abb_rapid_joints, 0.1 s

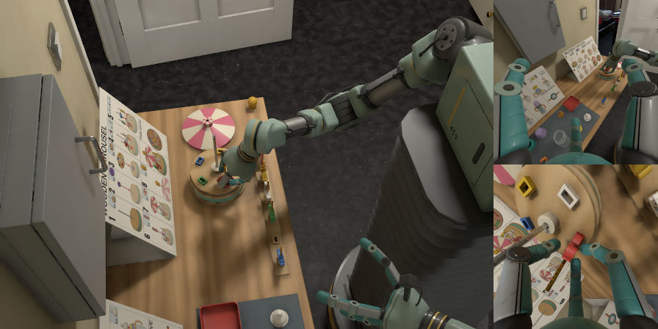R joints 31 16 -24 89 49 -115 -45, 587 -233 106, 37 -13 -92, -21 95 -21, 30, tips 0 -35 147, 15 8 147, -15 8 147. L joints 10 40 27 138 -118 89 -105, 424 251 451, 67 -70 -25, -61 -71 34, 142, tips 0 82 147, 71 -41 147, -71 -41 147. Torso joints 453. Base. Camera 649 609 1406, -8 -56 -82, -99 17 -2
T_ROB_R: MoveAbsJ [31.0,15.7,-24.0,89.4,49.5,-115.2,-44.9], vmax, fine, tool0;
T_ROB_R: g_MoveTo 29.8;
T_ROB_R: Set_thumb [0.0,-35.1,146.9];
T_ROB_R: Set_index [14.7,8.1,147.0];
T_ROB_R: Set_middle [-14.6,8.4,146.6];
T_ROB_L: MoveAbsJ [10.3,40.4,26.9,137.9,-118.1,88.6,-104.6], vmax, fine, tool0;
T_ROB_L: g_MoveTo 142.1;
T_ROB_L: Set_thumb [0.0,82.0,146.6];
T_ROB_L: Set_index [71.1,-41.0,146.5];
T_ROB_L: Set_middle [-71.1,-41.0,146.5];
Set_torso [453.5];
Set_base [0.0,0.0,0.0];

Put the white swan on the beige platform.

T_ROB_R: MoveAbsJ [31.3,15.5,-23.4,90.3,50.5,-117.3,-44.2], vmax, fine, tool0;
T_ROB_R: g_MoveTo 30.0;
T_ROB_R: Set_thumb [0.0,-35.6,147.0];
T_ROB_R: Set_index [14.9,8.3,147.0];
T_ROB_R: Set_middle [-14.8,8.6,146.5];
Set_base [0.0,0.1,0.0];
